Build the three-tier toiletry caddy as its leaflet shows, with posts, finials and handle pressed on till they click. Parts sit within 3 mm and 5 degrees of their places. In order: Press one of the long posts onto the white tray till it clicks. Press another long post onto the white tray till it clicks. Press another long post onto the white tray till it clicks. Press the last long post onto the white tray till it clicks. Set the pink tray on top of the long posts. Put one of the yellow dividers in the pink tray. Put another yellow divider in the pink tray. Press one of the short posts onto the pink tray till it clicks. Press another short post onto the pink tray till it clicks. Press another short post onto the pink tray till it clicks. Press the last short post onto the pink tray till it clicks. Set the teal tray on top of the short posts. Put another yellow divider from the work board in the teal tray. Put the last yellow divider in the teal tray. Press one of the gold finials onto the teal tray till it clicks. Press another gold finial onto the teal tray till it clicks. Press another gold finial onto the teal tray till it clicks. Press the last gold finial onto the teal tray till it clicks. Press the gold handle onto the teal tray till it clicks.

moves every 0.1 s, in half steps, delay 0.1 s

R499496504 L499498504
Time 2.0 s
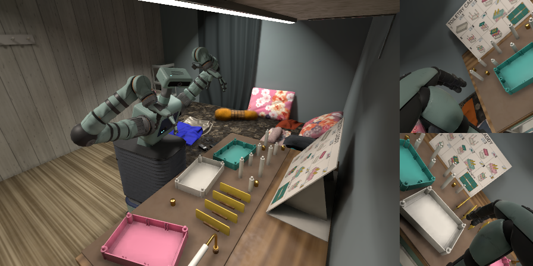C526 R461586434500600500590500456080t513490603i518589604m503590605e383583420 L518566521500600500410500544081t513510603i518411604m503410605e518549598

R496500489499498498500 L500504498498506500500
R494508466497494493500 L504512493495514497500
R491514440496492489500 L509522486493522496500
R487518423495488487500 L511530480491530496500
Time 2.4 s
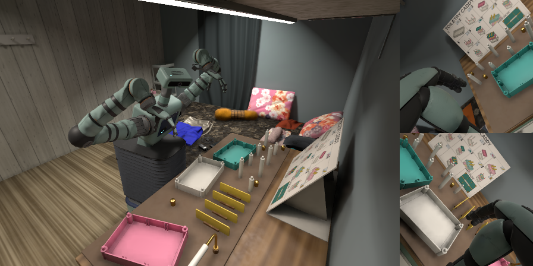C526 R460588428503600499591497459080t513490603i518589604m503590605e380585420 L519569519501600498414502550081t513510603i518411604m503410605e520551598

R487520413493488484500 L514534476489534493500
R486520411494488482500 L514534476489534493500
R486518411493486484500 L514534476489532495500
R486518411493486484500 L514532476489532495500
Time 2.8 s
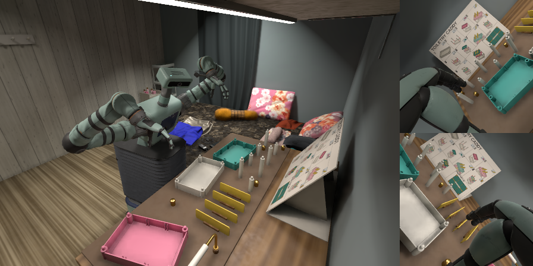C526 R458593409516599497593484468080t513490603i518589604m503590605e370593423 L522576513504599490429510570081t513510603i518411604m503410605e529562598

R488520411493488484500 L516532475489534493500
R487520413493488484500 L516532475489534493500
R487520415493488484500 L514532475489534495500
R486518417493488484500 L514532475489534495500e526574485
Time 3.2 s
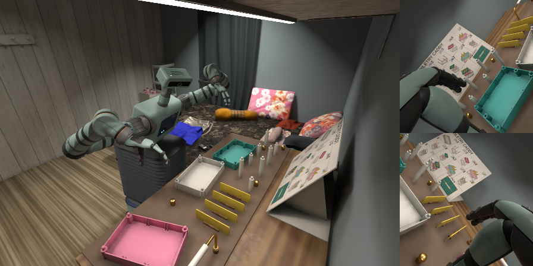C526 R456598388528596496593472478080t513490603i518589604m503590605e367600423 L526584507505598480450519584081t513510603i518411604m503410605e536576598

R489516430493490486500 L516534475489532493500
R491512449494492490500 L516534475491532494500
R494504472497496495500 L514534476491534496500
L514534476489534495500
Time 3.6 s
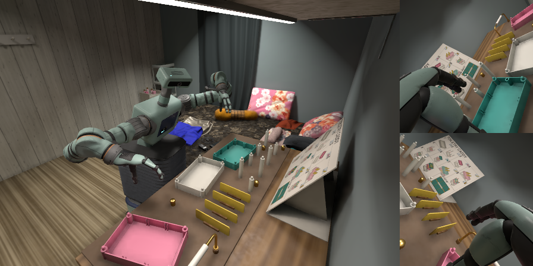C526 R454602374537593495592463486080t513490603i518589604m503590605e369604422 L530592500503596473474527593081t513510603i518411604m503410605e541591596

R499496504498500500500 L516532477487532493500
L515532479489532493500
L510528482491528494500
L507520487493520496500
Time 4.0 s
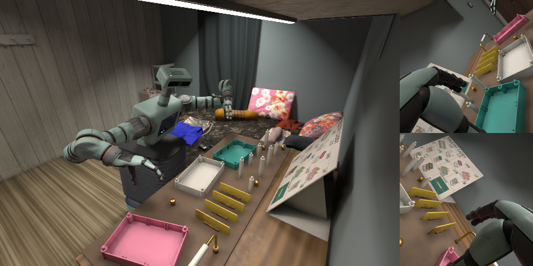C526 R454602373537593494592462486080t513490603i518589604m503590605e370604421 L533600494499594465498535594081t513510603i518411604m503410605e543605593

L503510495496512499500
L500502500
hold
hold
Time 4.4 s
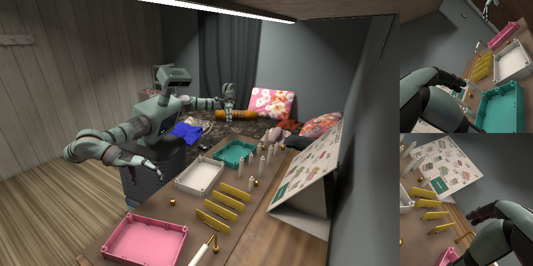C526 R454602373537593494592462486080t513490603i518589604m503590605e370604421 L534602493497593462506538592081t513510603i518411604m503410605e543611591

hold
hold
R499494504 L499496504
R499492506 L499494506
R499492506
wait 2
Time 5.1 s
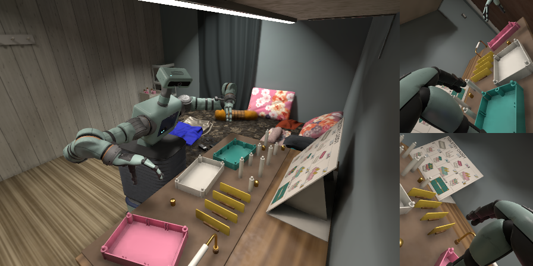C526 R454602374537593494592462486080t513490603i518589604m503590605e370604421 L534602493497593463505538593081t513510603i518411604m503410605e543610591

hold
R497490503 L497492503
R497480503e502486499 L495480503499500498500e496482501
R497470505e500476498 L495468503e488466506
R495460505499500498500e498464500 L495460505e484454507
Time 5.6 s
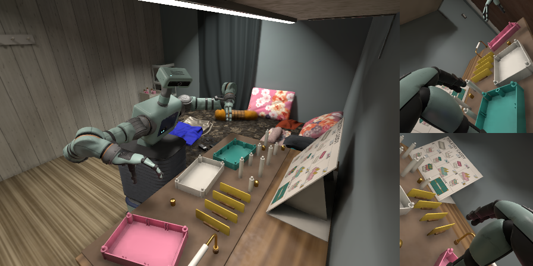C526 R454600374537593494592462486080t513490603i518589604m503590605e370603421 L533600493498593462506538592081t513510603i518411604m503410605e542609592

R495454505e500458500 L495456505e482450506
R497450503e503452497 L499450504e481448504
R500446502e502444499 L499446504e479444503
R499448504e500442500 L499450504500500498500e479446503
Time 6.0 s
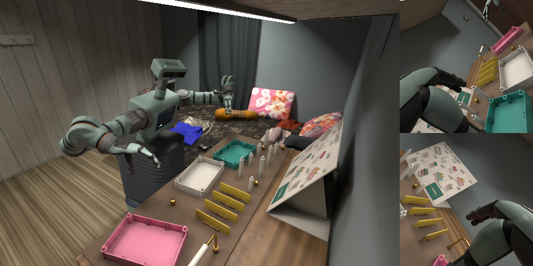C526 R453590374538592494591461486080t513490603i518589604m503590605e369594421 L533590493498592462506538592081t513510603i518411604m503410605e539597593

R497450503e498442501 L500454502e481448502
R499456504e498446501 L500460502e483456502
R501460502e498450501 L500460502e484460500
R500460502e498450501 L501460502e484458500
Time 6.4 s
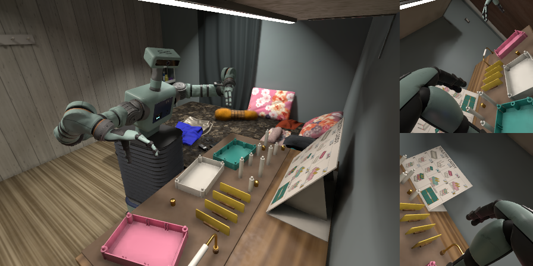C526 R453580374538592494591461487080t513490603i518589604m503590605e368582422 L532580493499593462506538592081t513510603i518411604m503410605e534585595

R497460503e497450503 L499462504e484460500
R499460504e498452501 L497462503e484462500
R499456504e500448502 L500458502e484456498
R499458504e500448502 L500460502e484458498
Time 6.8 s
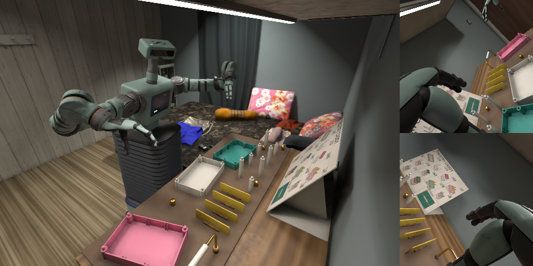C526 R454572374538592494591461486080t513490603i518589604m503590605e367572422 L532571493499593462506538592081t513510603i518411604m503410605e531575595

R499460504e500450502 L499462504e484462498
R499458504e500450502 L499458504e484458498
R499458504e500450502 L500460502e484458496
R500458502e500450502 L500460502e484460496
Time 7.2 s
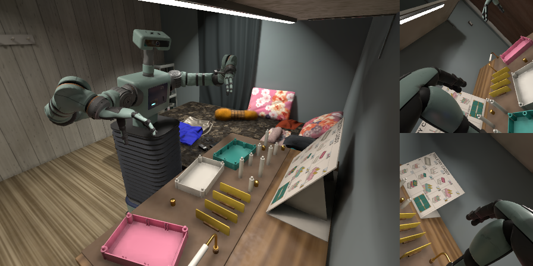C526 R454563374538592494591462486080t513490603i518589604m503590605e367561423 L533563493499593462506538592081t513510603i518411604m503410605e527565595

R500458502e502450500 L501458502e484458496
R499458504e502452500 L501458502500500502500e484458496
R499456504e502454500 L500458502e485458494
R499454504e504454499 L499456504e487456495
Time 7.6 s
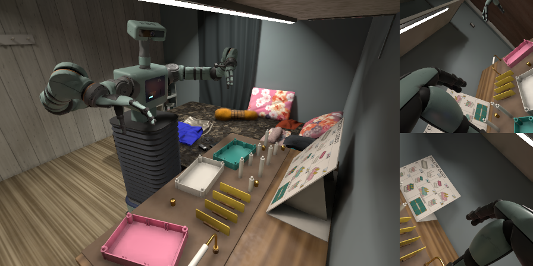C526 R454555374538592494591462487080t513490603i518589604m503590605e366550424 L533554493498593462506538592081t513510603i518411604m503410605e524556595

R499458504500500500500e504460499 L499460504e487460495
R499458504e506464499 L500460502e487460493
R499456504e509466498 L501458502e487458493
R499460504e509470498 L501462502e487460495
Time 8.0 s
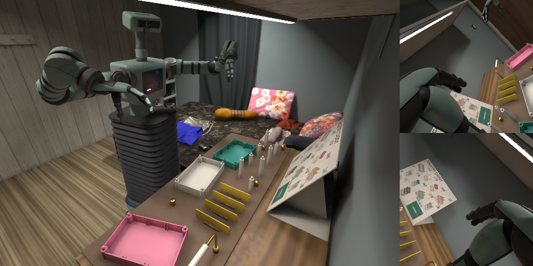C526 R454546374538592494591462486080t513490603i518589604m503590605e367541424 L533546493498593462506538592081t513510603i518411604m503410605e521546594

R499468504500500502500e509474498 L500470502e487466495
R499478504 L500480502e491478494
R500488502 L501488504
R501494502 L501496502
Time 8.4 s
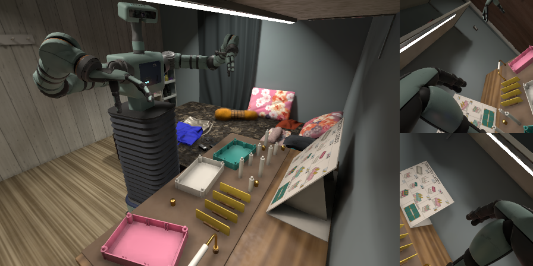C526 R454539374537593494592462487080t513490603i518589604m503590605e368535424 L533539493498593462506538592081t513510603i518411604m503410605e518539594

hold
R499494504 L499494504500500500500
hold
hold
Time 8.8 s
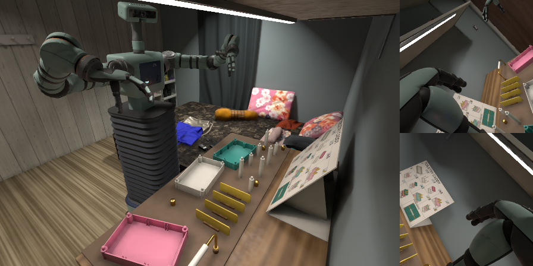C526 R455539373537593494592463486080t513490603i518589604m503590605e368535423 L534540493498593462506538592081t513510603i518411604m503410605e518539594

L497494503 B501498499
B504491497
L498496500 B509481494
B514471490
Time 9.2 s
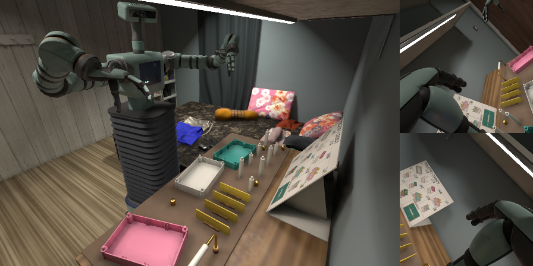C526 R454538373537593494592462486080t513490603i518589604m503590605e368535422 L533539492498592462506538592081t513510603i518411604m503410605e519539591

L497498485502500500500 B518462487
L495498487 B522454484
B524448482
B526444481
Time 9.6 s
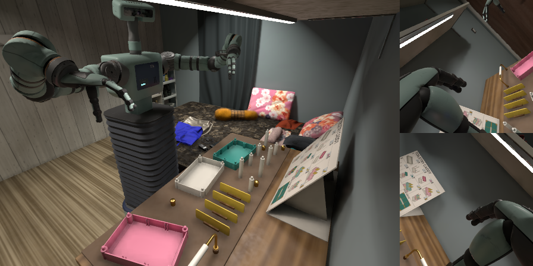C526 R447539353537593492591463483080t513490603i518589604m503590605e363535406 L531539468496593463510538592081t513510603i518411604m503410605e519539569

B527441481
B527441480
B526443481
B525447482
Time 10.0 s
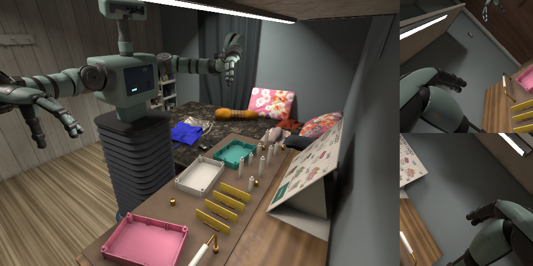C526 R433539322536593490590462477080t513490603i518589604m503590605e352535381 L524539433494593463515537591081t513510603i518411604m503410605e519539535

R498494508500500500500 B522453484
B519460486
B515469489
B510479493
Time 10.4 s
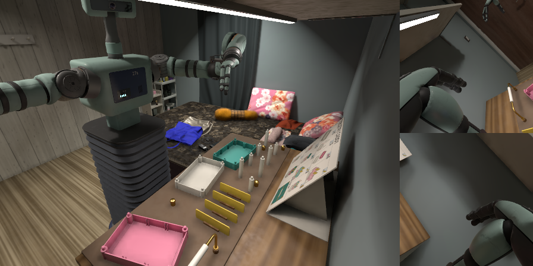C526 R421540297536593489589463472080t513490603i518589604m503590605e343535360 L517540403492593464520537591081t513510603i518411604m503410605e518539506

B505490497
hold
hold
hold
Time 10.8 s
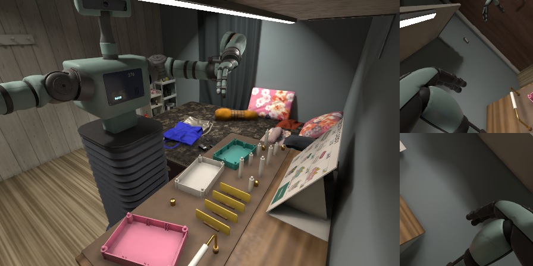C526 R417539291536593489588463471080t513490603i518589604m503590605e340535355 L515539396492593464521537590081t513510603i518411604m503410605e517539499

hold
hold
hold
hold
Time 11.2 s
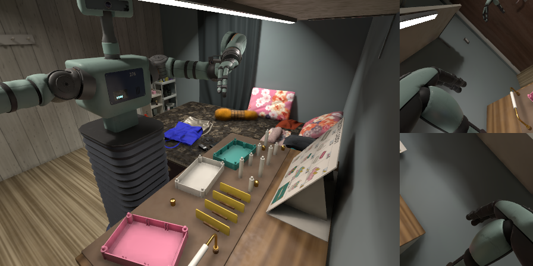C526 R418539292536593488588463472080t513490603i518589604m503590605e341535355 L515539396491593463521538590081t513510603i518411604m503410605e517539498

hold
hold
hold
R504504507500498502500
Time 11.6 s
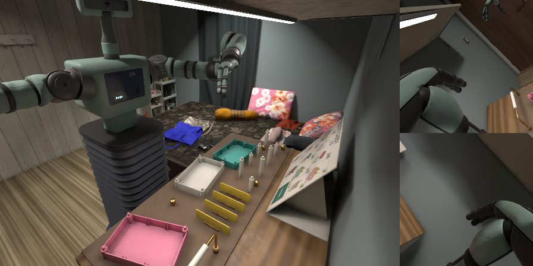C526 R418539292536593488588463472080t513490603i518589604m503590605e340535355 L515539396491593463521538590081t513510603i518411604m503410605e517539498

R522532521503494507500
R551572553507486516500e516536493
R583612595509478525500e525556491
R605634639508468528500e535570492
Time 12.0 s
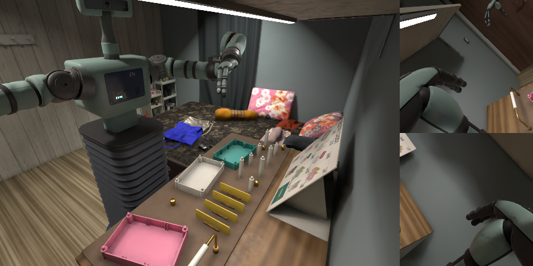C526 R423548297530595492592469475080t513490603i518589604m503590605e342539354 L515539396492593464521537590081t513510603i518411604m503410605e517539498

R611638679506460528500e543576493
R602626708503456523500e550578497
R583600720501456515500e553576502
R560568711499458506500e550568505
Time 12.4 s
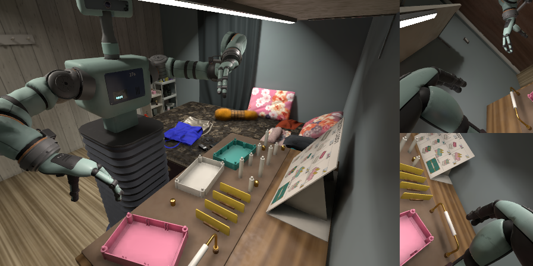C526 R445578333510599501599490501080t513490603i518589604m503590605e350554353 L515539396491593464521537590081t513510603i518411604m503410605e517539498

R537542677500464500500e543554508
R520520626500476498500e536536506
R507506567500488498500
R501500523
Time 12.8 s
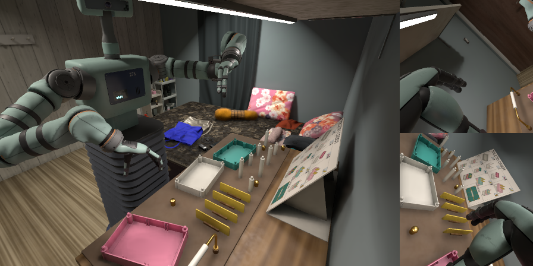C526 R454589371508600502596492526080t513490603i518589604m503590605e359565354 L515539396492593463521538590081t513510603i518411604m503410605e517538498

R499496504502498499500
hold
hold
hold
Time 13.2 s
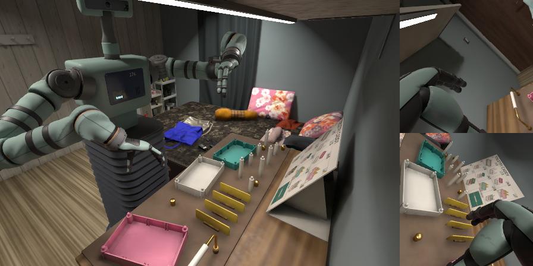C526 R455589373508600503596491528080t513490603i518589604m503590605e360566354 L515539396491593463521537590081t513510603i518411604m503410605e517539498

hold
R498498501
hold
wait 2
L506522512504492501500t500495501i500505501m500505500
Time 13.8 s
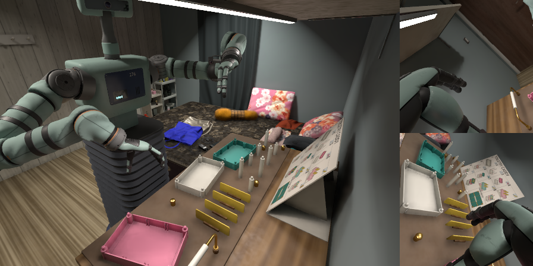C526 R455590373508600503596491528080t513490603i518589604m503590605e359566355 L515539396491593463521538590081t513510603i518411604m503410605e517539498

L515548522508484502500t500490501i500510501m500511500
L526568531510478502500t500489501i500512501m500512500
L531582536514474501500t500488500i500512500m500512500
L534586541516470502500t500489500i500511500m500512500
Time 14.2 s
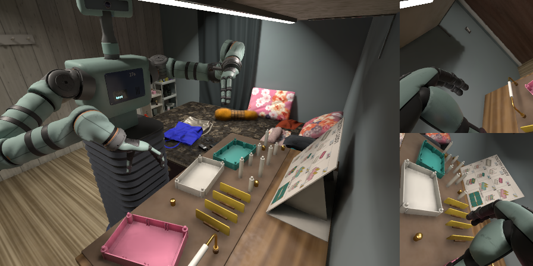C526 R454590373508600503596491528080t513490603i518589604m503590605e359566355 L518549400494594467511533594069t513501605i518421606m503420605e518542503

L535584543516470502500t500489500i500511500m500512500
L537582543514472501500t500494500i500503500m500502500
L539580546514472501500t501479497i500512498m500506499
L541580546516470504500t500498500i500502500m500503500
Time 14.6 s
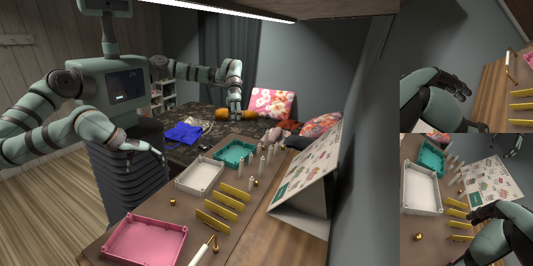C526 R455590373508600503596491528080t513490603i518589604m503590605e359566355 L527569409499597478489522597044t513489605i518433606m503432605e518548512

L541580544516470504500t500490498i500509499m500506499
L537582543516472502500t499506501i500497501m500501501
L532586538514472501500i500497500
L526588529514472501500t500506501m500499500
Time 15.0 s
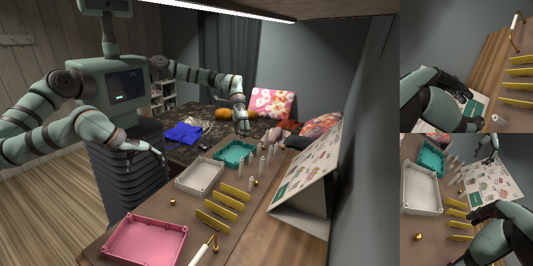C526 R455590373508600503596491528080t513490603i518589604m503590605e359566355 L536588419500599489467510594029t513480604i518440605m504437605e517553518

L520588521514472501500
L509576512510480500500
L501556506506488499500
L499528504
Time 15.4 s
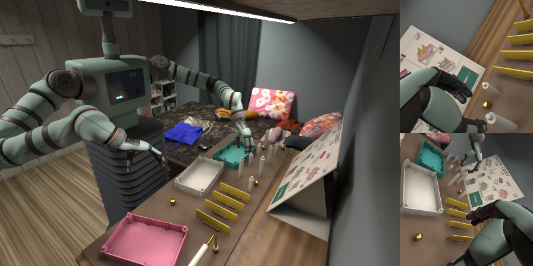C526 R455590373508600503596491528080t513490603i518589604m503590605e359566355 L540607424500600499450501587038t513486605i518435605m504436605e515560518

hold
hold
hold
hold
hold
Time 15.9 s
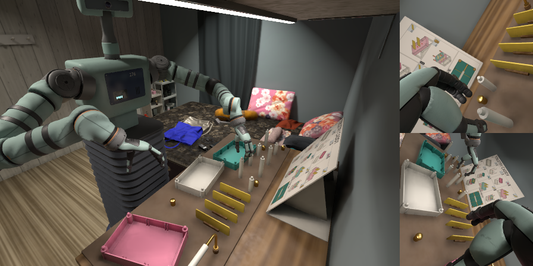C526 R455590373508600503596491528080t513490603i518589604m503590605e359566355 L540611424500600500448500585038t513486605i518435605m504436605e515562517

L498498500
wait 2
L500496502
hold
L500502502t500496500i500502500m500502500
L500526502t500494500i500505500m500504500
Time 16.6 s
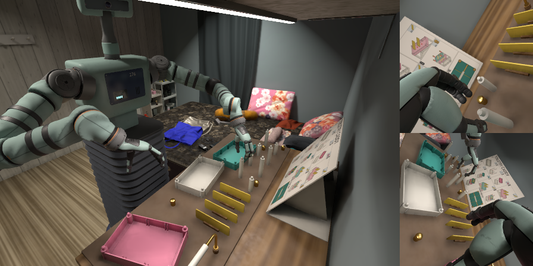C526 R455590373508600503596491528080t513490603i518589604m503590605e359566355 L540611424500600500448500585038t513486605i518435605m504436605e515562517

L498554501t500494500m500504500
L498570501t500495500i500504500m500504500
L500576502t500495500i500504500m500504500
L500564502t500495500i500504500m500504500
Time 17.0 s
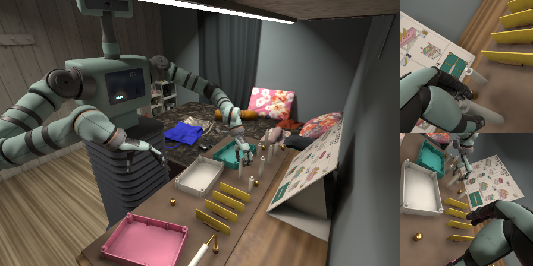C526 R455590373508600503596491528080t513490603i518589604m503590605e359566355 L540624424500600500448500585026t513479605i518441605m504441605e512567516

L497546503t500496500i500504500m500504500
L497522503t500496500i500504500m500504500
L498506501t500495500i500504500m500504500
Lt500495500i500505500m500504500
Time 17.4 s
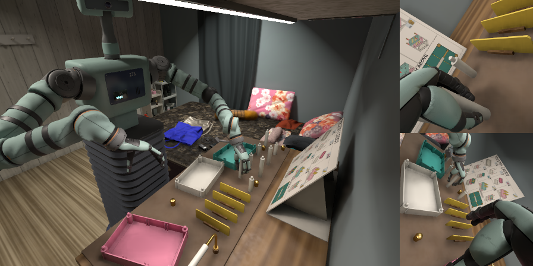C526 R455590373508600503596491528080t513490603i518589604m503590605e359566355 L540633424500600500448500585016t513474605i518445605m504445605e510573514

L500496502t500500499i500505500m500504500
Lt500500499i500499500m500505500
Lt500493498i500503499m500500499
Lt501486497i500505498m500500499
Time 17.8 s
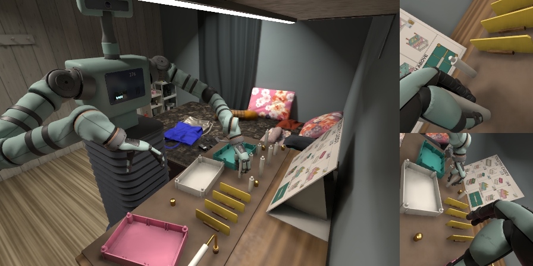C526 R455590373508600503596491528080t513490603i518589604m503590605e359566355 L540633424500600500448500585014t513475605i518448606m504449605e510573514

Li500506498
Lt501489497m500503499
hold
Li499506498
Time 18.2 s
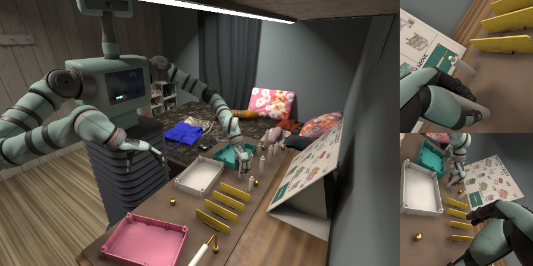C526 R454590373508600503596491528080t513490603i518589604m503590605e359566355 L540633424500600500448500585011t513472605i518448605m503448605e510573514

hold
L500494502
L498478501
L494460501500502500500
L474454496500508500500
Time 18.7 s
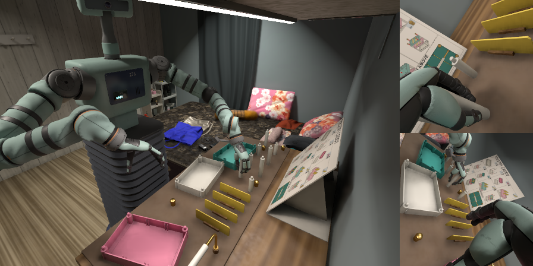C526 R455590373508600503596491528080t513490603i518589604m503590605e359566355 L540631424500600500448500585011t513472605i518448605m503448605e510572514

L450454493500514500500
L427462487500518500500
L411470484500518500500t500488496i500508498
L404476482500520502500t501487495m500504498
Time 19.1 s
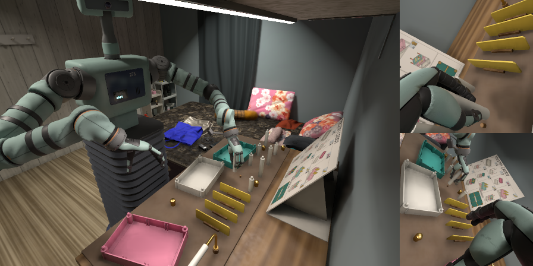C526 R455590373508600503596491528080t513490603i518589604m503590605e359566355 L530622422501600500456500590011t513472605i518448605m503448605e512569516

L404480482500520502500t501486495i499509497
L404482482500520500500
L404484482500520500500
L402484481501520502500
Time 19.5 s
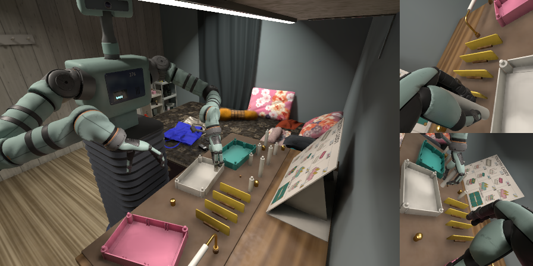C526 R455590373508600503596491528080t513490603i518589604m503590605e359566355 L509618417501600500470501595011t513471604i518448605m503448605e511571513

L402486481501520502500
L401490483500520500500
L403492484500520500500
L411498484500520502500
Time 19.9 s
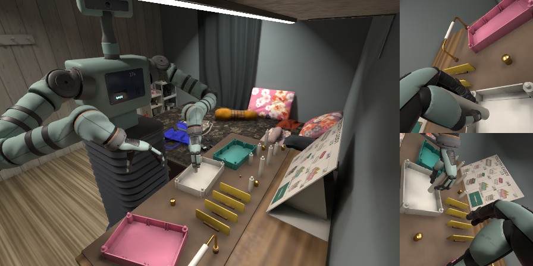C526 R455590373508600503596491528080t513490603i518589604m503590605e359566355 L488616413500600500484500599011t513471604i517448605m503448605e508573506

L425504487500518502500
L450516493t500491497i500506498m501503499
L478522497500504500500
L493516503
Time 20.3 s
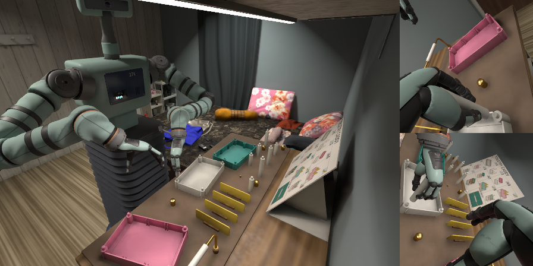C526 R454590373508600503596491528080t513490603i518589604m503590605e359566355 L472618409500600500496500600011t513471604i518448605m503448605e504576499

hold
hold
hold
L500500502
